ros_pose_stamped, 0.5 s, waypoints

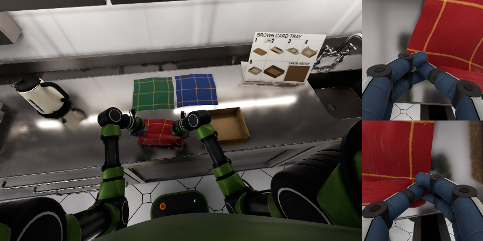R 445 -63 75, 13 -2 -99, -13 -99 1, 0, tips 0 -4 144, 12 0 146, -12 4 147. L 486 151 85, 13 0 -99, -2 -100 0, 0, tips 0 1 143, 12 -3 147, -12 0 145. Base. Camera 98 -9 873, 48 -7 -88, -15 -99 0
right_pose: {position: {x: 0.4447, y: -0.0634, z: 0.0751}, orientation: {x: 0.996, y: -0.064, z: 0.063, w: 0.007}}
right_gripper: {position: 0.0000}
right_thumb: {thumb_x: 0.0000, thumb_y: -0.0038, thumb_z: 0.1444}
right_index: {index_x: 0.0115, index_y: 0.0000, index_z: 0.1458}
right_middle: {middle_x: -0.0115, middle_y: 0.0036, middle_z: 0.1472}
left_pose: {position: {x: 0.4861, y: 0.1508, z: 0.0849}, orientation: {x: 0.998, y: -0.012, z: 0.063, w: 0.001}}
left_gripper: {position: 0.0000}
left_thumb: {thumb_x: 0.0000, thumb_y: 0.0012, thumb_z: 0.1433}
left_index: {index_x: 0.0115, index_y: -0.0027, index_z: 0.1471}
left_middle: {middle_x: -0.0115, middle_y: -0.0003, middle_z: 0.1447}
base: {forward: 0.0000, left: 0.0000, turn_left: 0.000}

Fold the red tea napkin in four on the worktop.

right_pose: {position: {x: 0.4839, y: -0.0750, z: 0.0552}, orientation: {x: 0.995, y: -0.085, z: 0.045, w: 0.007}}
right_gripper: {position: 0.0005}
right_thumb: {thumb_x: 0.0000, thumb_y: 0.0246, thumb_z: 0.1253}
right_index: {index_x: 0.0115, index_y: -0.0209, index_z: 0.1327}
right_middle: {middle_x: -0.0115, middle_y: -0.0219, middle_z: 0.1318}
left_pose: {position: {x: 0.5379, y: 0.1365, z: 0.0607}, orientation: {x: 0.999, y: -0.020, z: 0.044, w: 0.003}}
left_thumb: {thumb_x: 0.0000, thumb_y: -0.0237, thumb_z: 0.1269}
left_index: {index_x: 0.0115, index_y: 0.0221, index_z: 0.1321}
left_middle: {middle_x: -0.0115, middle_y: 0.0182, middle_z: 0.1336}
base: {forward: -0.0001, left: -0.0001, turn_left: 0.000}
